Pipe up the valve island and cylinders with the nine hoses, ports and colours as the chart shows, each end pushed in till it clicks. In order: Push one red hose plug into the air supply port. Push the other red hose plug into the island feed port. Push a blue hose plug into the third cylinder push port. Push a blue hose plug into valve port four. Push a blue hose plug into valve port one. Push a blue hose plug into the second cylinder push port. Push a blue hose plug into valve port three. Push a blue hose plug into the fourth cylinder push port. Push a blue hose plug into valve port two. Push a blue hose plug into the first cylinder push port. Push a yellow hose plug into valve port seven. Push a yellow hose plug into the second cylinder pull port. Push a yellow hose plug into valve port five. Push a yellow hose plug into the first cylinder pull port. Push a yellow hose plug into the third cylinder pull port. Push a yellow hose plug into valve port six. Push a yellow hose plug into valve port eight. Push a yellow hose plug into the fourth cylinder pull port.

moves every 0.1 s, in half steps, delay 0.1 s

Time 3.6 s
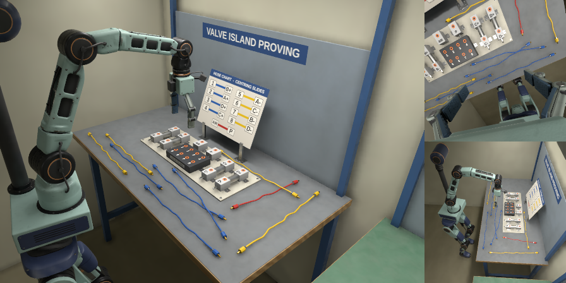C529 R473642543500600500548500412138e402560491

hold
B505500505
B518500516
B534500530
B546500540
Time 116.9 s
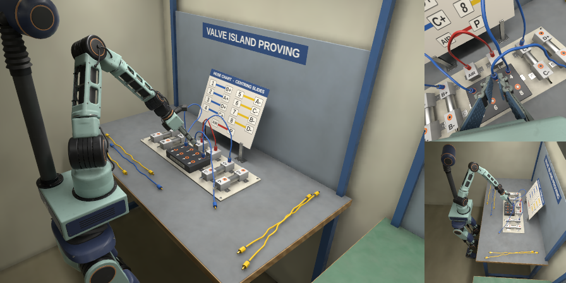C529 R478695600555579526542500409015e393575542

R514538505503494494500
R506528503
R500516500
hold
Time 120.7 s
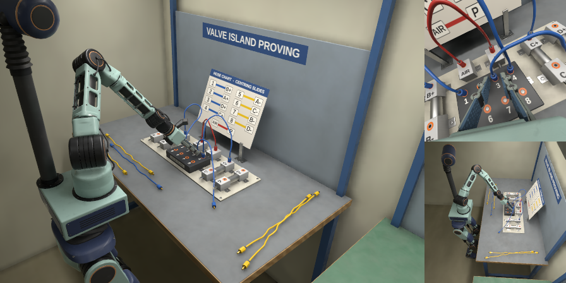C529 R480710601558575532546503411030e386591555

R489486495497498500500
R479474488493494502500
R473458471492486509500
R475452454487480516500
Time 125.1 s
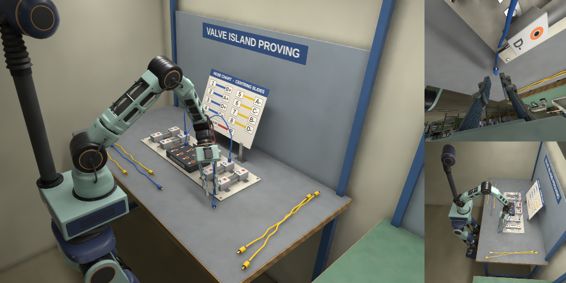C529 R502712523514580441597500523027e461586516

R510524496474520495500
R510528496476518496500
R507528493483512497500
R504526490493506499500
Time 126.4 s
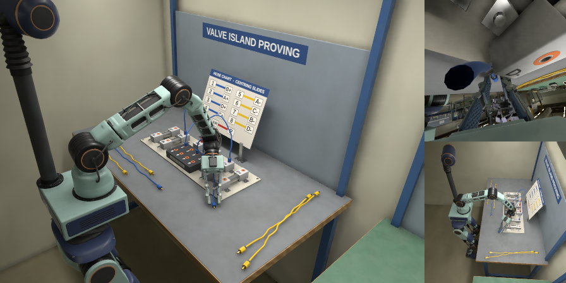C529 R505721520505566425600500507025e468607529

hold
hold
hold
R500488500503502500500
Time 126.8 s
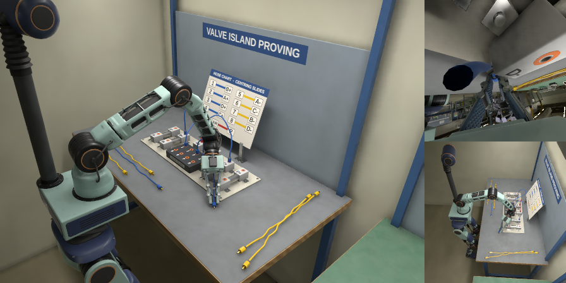C529 R504722520505566425600500507015e468607529

R501464499508506500500
R504440501517510500500
R510428507524514501500
R516432515530518501500
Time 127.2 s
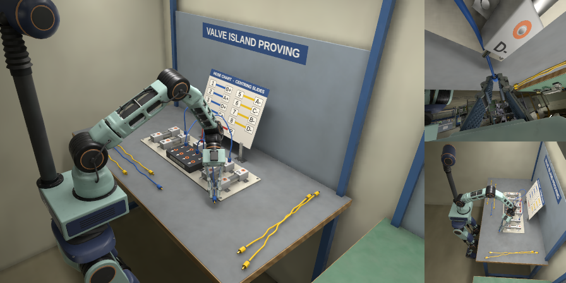C529 R505712521502572431600499502015e467599524

R520450522531520500500
R523462528533522498500
R524472529533520498500
R526476531532520495500
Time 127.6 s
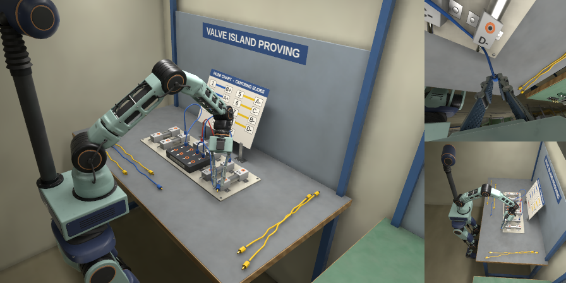C529 R510701526493586450599500486015e465588512

R524480532532520492500
R523484534532520492500
R523484531534520491500e497480455
R523486531532520490500e494480455
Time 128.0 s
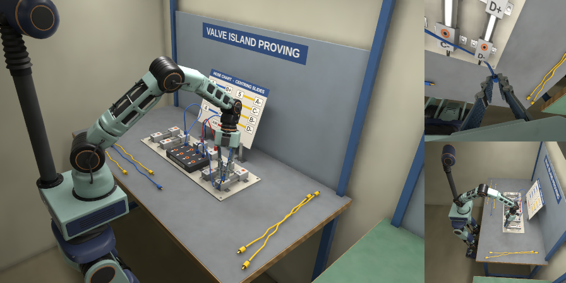C529 R515697533492596473596500471016e464584504

R522488532532520487500
R520490534532518487500
R522490532531520485500
R520492534531520485500
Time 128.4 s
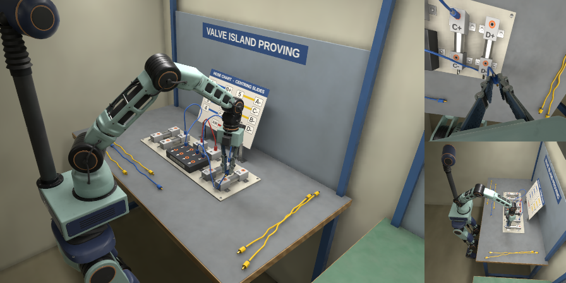C529 R520695539499600497591500458016e462580495

R520492534531520483500
R522490535531520480500
R522490538531520480500
R525490541529520478500
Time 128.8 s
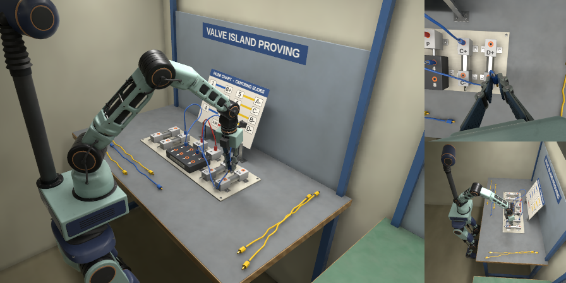C529 R523694546511598517583500445015e459576490

R527488543529520476500
R530488546531520474500
R520502536525522477500
R515504528518516481500
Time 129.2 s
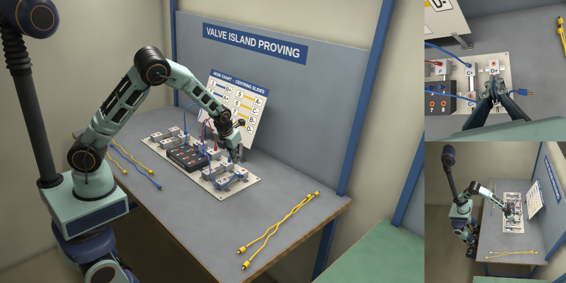C529 R528693555530589533574500432000e456573489

hold
hold
R500500500
hold
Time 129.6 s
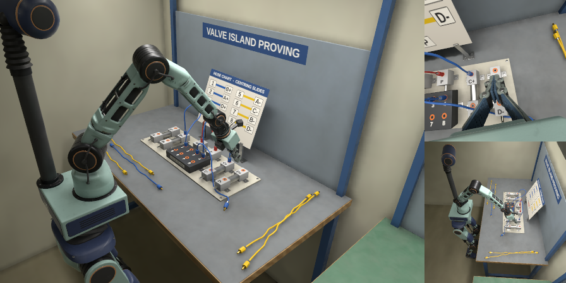C529 R530693557537585536570500429000e454572492

hold
hold
R497500489496498504530
R494500477490496510500
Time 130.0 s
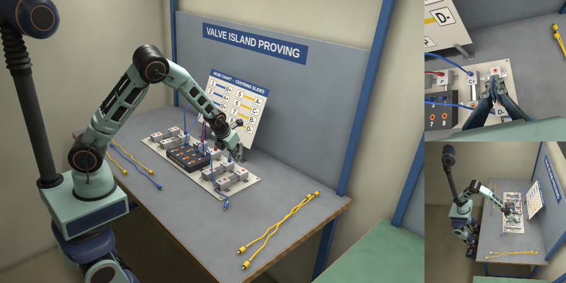C529 R529693557537586536570500429000e454572492

R491498463483494517500
R489498456478490523500
R489498456475488523500
R491498455472490523500
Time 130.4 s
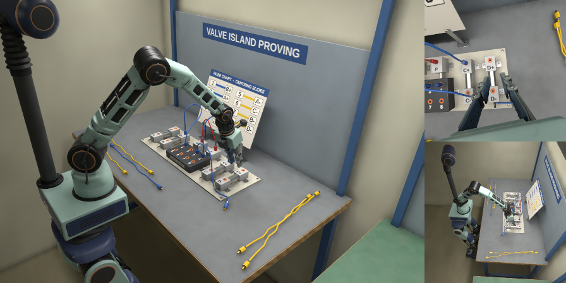C529 R527692549522594525575500433030e455573489

R489498456472490523500
R489500456472488523500
R489502456471488522500
R488502458471490522500
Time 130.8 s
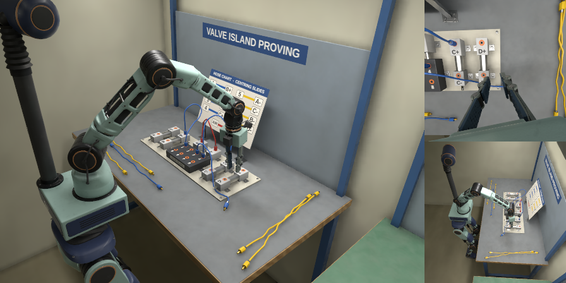C529 R525692539504600506580500440030e459576491

R490504459469490520500
R490508459469488520500
R490512459469488520500
R488520461469490517500
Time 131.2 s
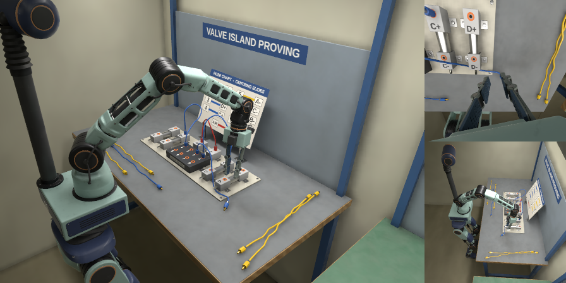C529 R523693530489598483585501447030e465583497

R487538462468490516500
R488554466471488516500
R493558476478492512500
R494554486486496506500
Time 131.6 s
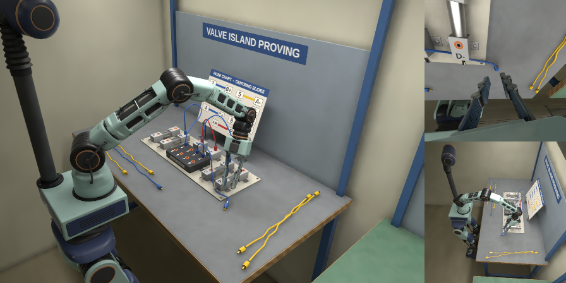C529 R520703522479590461589501454030e471593505

R496540493492496503500
R500522497496498501500
R499508499
hold
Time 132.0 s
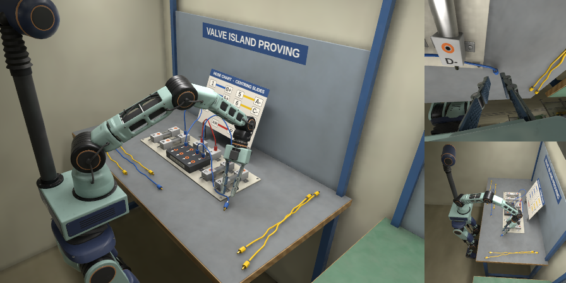C529 R519710520477587455589500455030e475601509

R500500500
hold
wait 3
R500500503
hold
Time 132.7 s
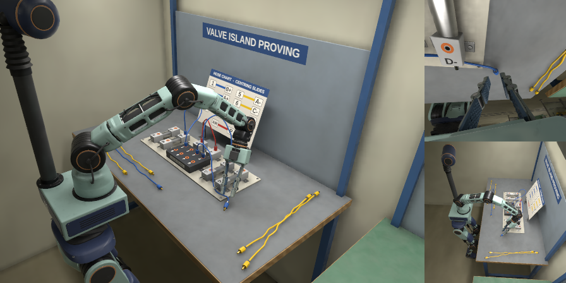C529 R519710520478587456589500455030e475601509

hold
hold
R500522489501498499497
R498544479504496499500
R497544480
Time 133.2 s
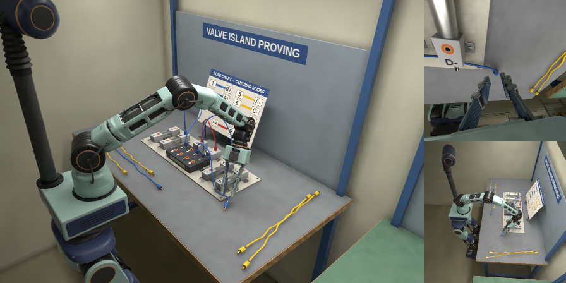C529 R519712520478587456590500456027e475601509

R497530489501498499500
R499518496
R499510499
R499506499
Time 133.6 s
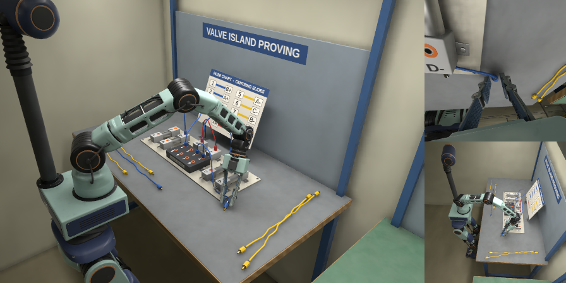C529 R519719517480588457591500458027e476603508

hold
R500500500
hold
R500500500500500500473
R500500500
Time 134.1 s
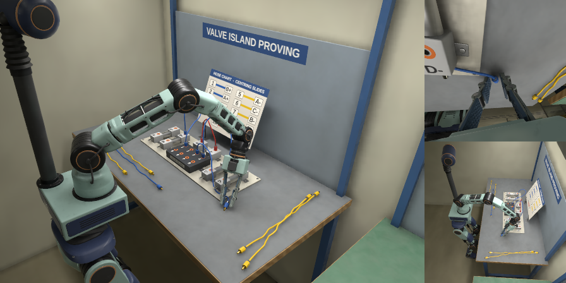C529 R519720517480588457591500458027e476603508

hold
hold
hold
hold
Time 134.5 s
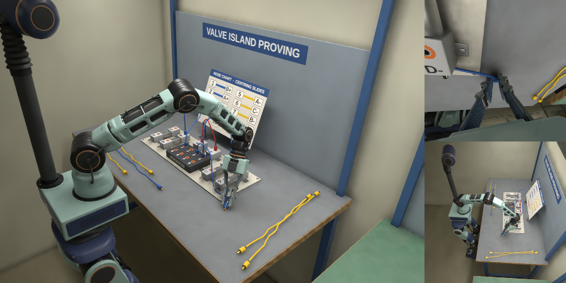C529 R519720517480588457591500458015e476603508

R496498499
R482486493e493478487
R462474485501498499500
R435472475504494499500
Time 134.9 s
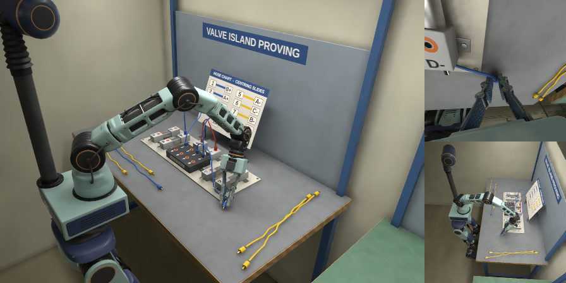C529 R516718516480588457591500458015e476601507

R415474470506490500500
R413464472511492497500
R426448478520496494500
R449432489528500491500
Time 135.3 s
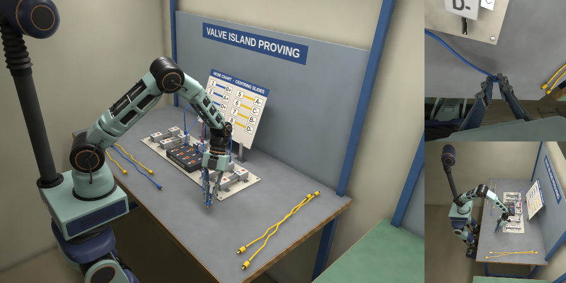C529 R498711510486592462593499464015e465583501

R470422499532504490500
R487420507532506490500
R502426516532508490500
R515438528532512490500
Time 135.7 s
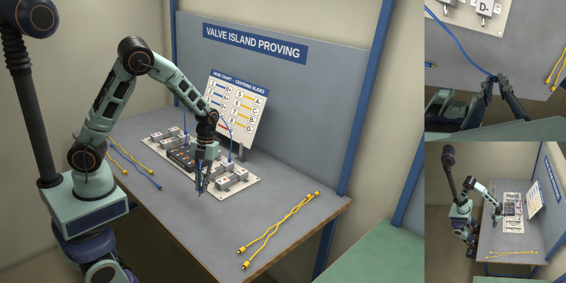C529 R492694510495599485592499462015e445565488

R526448539532514487500
R537462550530514487500
R548474560528516485500
R556486571527520484500
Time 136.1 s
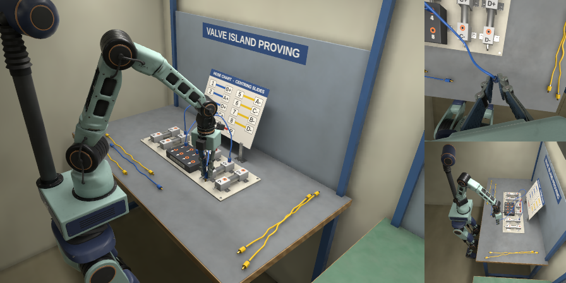C529 R499684519504600508588500452015e434559483

R562494580527520484500
R565502583524520484500e535518504
R566508581521520484500e540520511
R565512583518520484500e539522524
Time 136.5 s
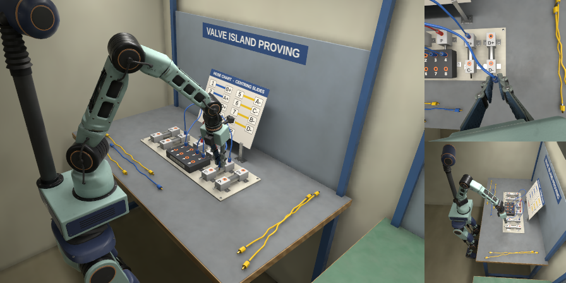C529 R512683536518595524579501439015e439562483

R565516583517520483500
R565520580518520481500
R563526578518518481500
R562540568515516481500
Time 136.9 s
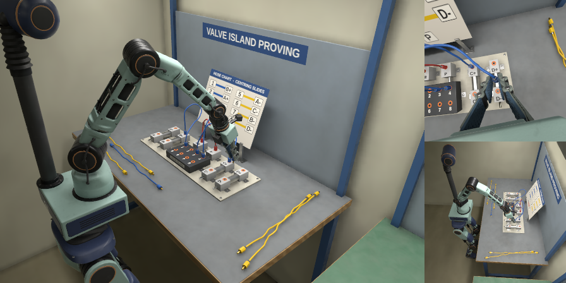C529 R527687554533589533569501428015e448567490

R556556557511512483500
R536558535508506489500
R516552515
R506536503501502496500
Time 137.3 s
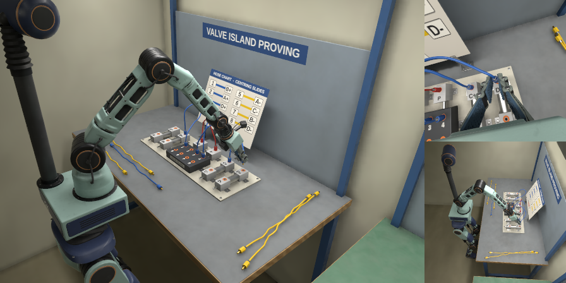C529 R537698565543582536564501423015e457576502

R500522500
R499512499
hold
R500502500
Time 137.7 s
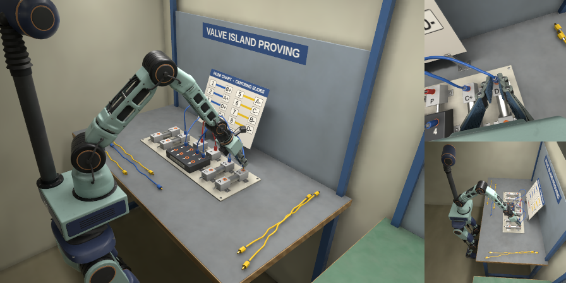C529 R537703565545582536563500422015e459579505

hold
hold
hold
R499502501503500500500
R499506501504500499500
